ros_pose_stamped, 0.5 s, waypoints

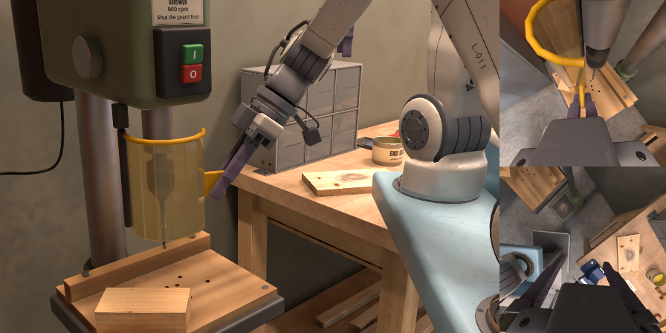R 404 -455 370, 0 0 -100, 0 -100 0, 80. L 627 -142 182, 55 19 -81, 33 -94 0, 8. Camera 535 583 463, 5 -95 -32, -100 -6 1
right_pose: {position: {x: 0.4043, y: -0.4548, z: 0.3699}, orientation: {x: -1.000, y: -0.001, z: 0.000, w: 0.001}}
right_gripper: {position: 0.0800}
left_pose: {position: {x: 0.6266, y: -0.1420, z: 0.1824}, orientation: {x: -0.939, y: -0.158, z: -0.302, w: 0.051}}
left_gripper: {position: 0.0080}

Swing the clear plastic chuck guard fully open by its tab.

right_pose: {position: {x: 0.4054, y: -0.4547, z: 0.3700}, orientation: {x: -1.000, y: 0.000, z: 0.000, w: 0.000}}
left_pose: {position: {x: 0.6229, y: -0.0873, z: 0.1805}, orientation: {x: -0.969, y: 0.038, z: -0.245, w: -0.011}}
left_gripper: {position: 0.0000}
